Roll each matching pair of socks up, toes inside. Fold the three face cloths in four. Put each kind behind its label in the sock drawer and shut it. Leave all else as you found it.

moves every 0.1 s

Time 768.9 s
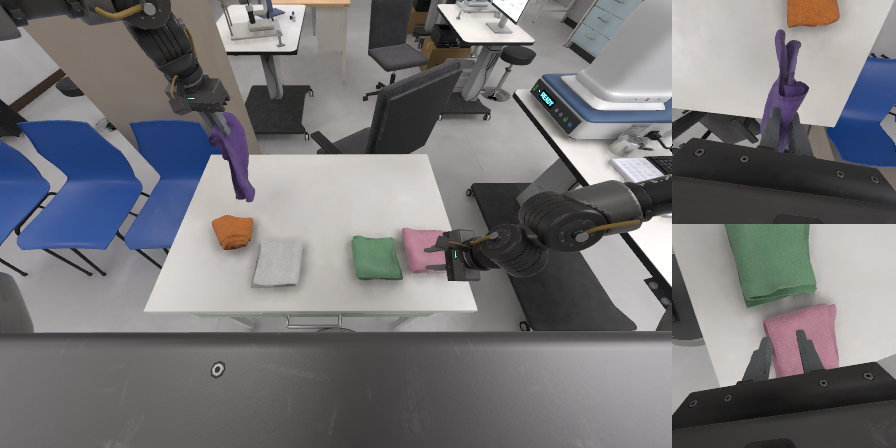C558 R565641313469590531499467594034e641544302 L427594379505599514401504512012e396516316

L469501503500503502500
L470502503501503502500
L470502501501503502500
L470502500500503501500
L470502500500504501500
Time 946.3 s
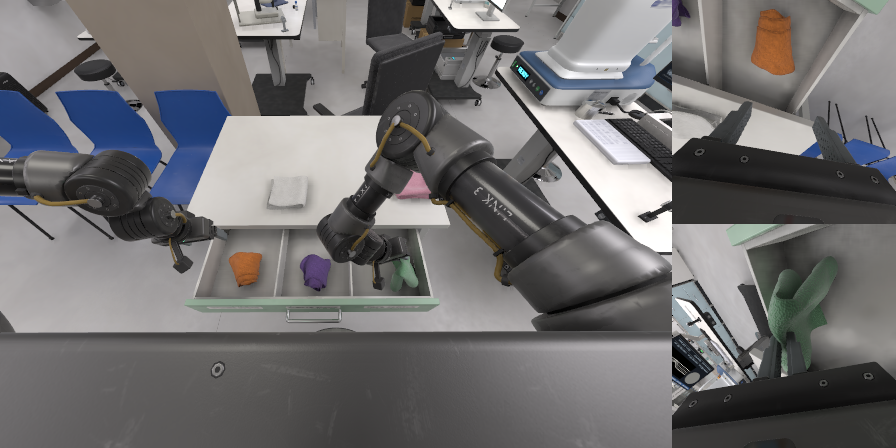C558 R554658321565573519426567499009e535557328 L413636324495595532402501482084e363546295

L461482509500499500496
L465487509e478494464
L473492507
L485496505
hold
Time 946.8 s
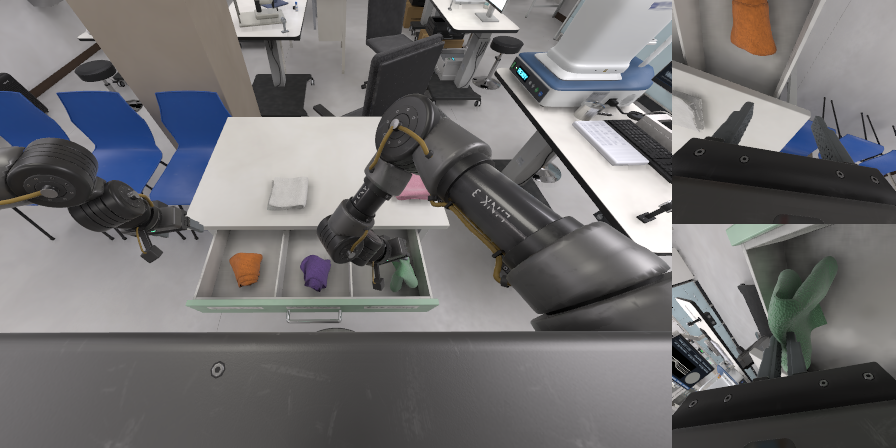C558 R554659321565573519426567499009e535559328 L400633328495595532402501481080e354545279

hold
hold
hold
R494501499
R488503499
R480507499
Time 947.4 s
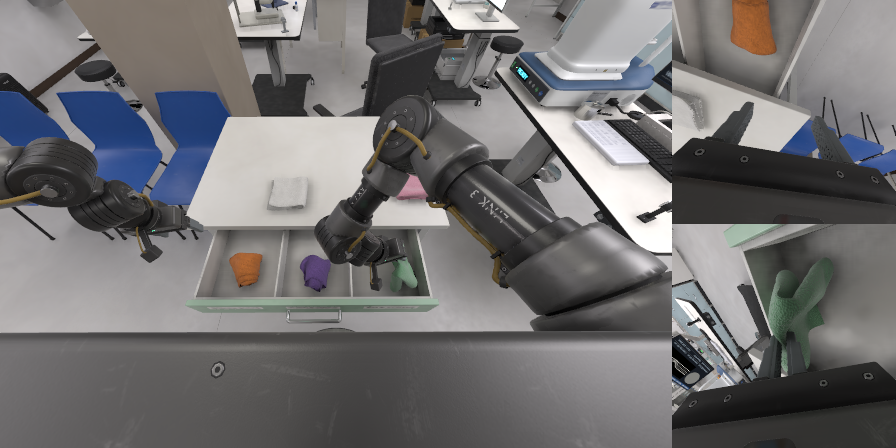C558 R553659321565573519425567499009e533559328 L400632328494595532402500481080e353545279

R475509500500500500500
R471512500500500502500
R473514500500500504500
R478514500500500505500
R485511500500500504500
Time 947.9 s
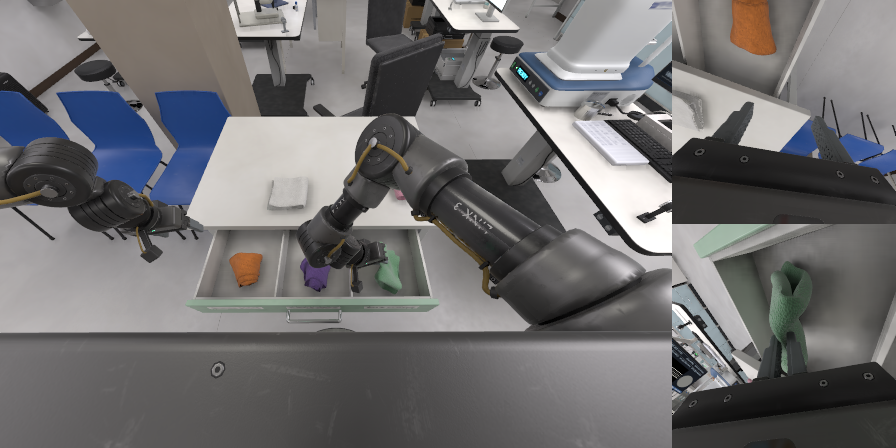C558 R540665321562576518423564499009e527564324 L400633328494595532402501481080e354545279

R492507500
hold
hold
R500499500500500501500
hold
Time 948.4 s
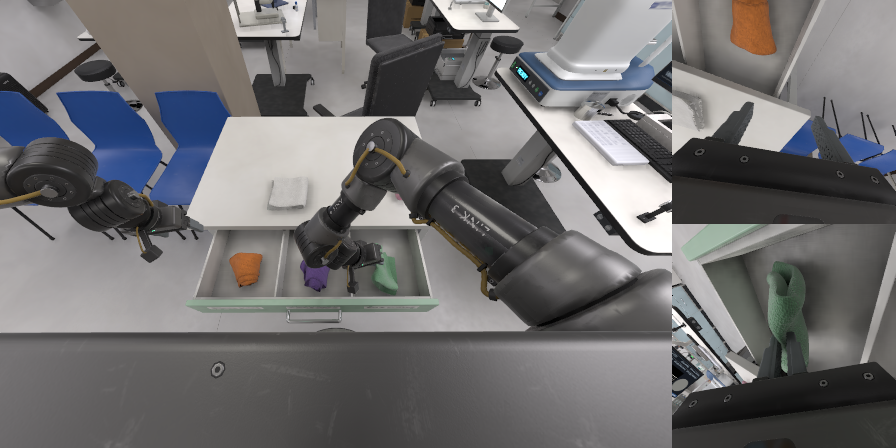C558 R537667321561577518421562499009e526565324 L400633328494595532402501481080e354545279

hold
hold
R500503500500500502500
R499507500500500505500
R497511500500500509500e516503507
